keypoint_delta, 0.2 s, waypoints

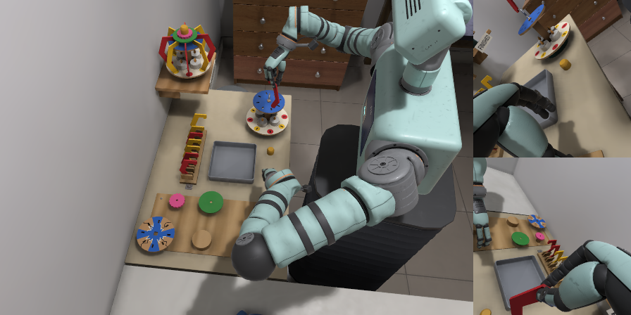R 119 796 860, 9 97 -23, -87 -4 -49, 0, tips 13 33 105, 14 45 106, 4 35 56. L 107 992 590, 0 100 0, 27 0 -96, 65, tips 13 0 105, 18 -78 106, 4 -78 105. Base. Camera 1082, 0 81 58, 100 0 0

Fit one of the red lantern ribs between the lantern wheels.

R534524510520499516521499500t501507498i501493498m500501501 L500500500498500504501500496t500500501i500500500m500500500 B500500500
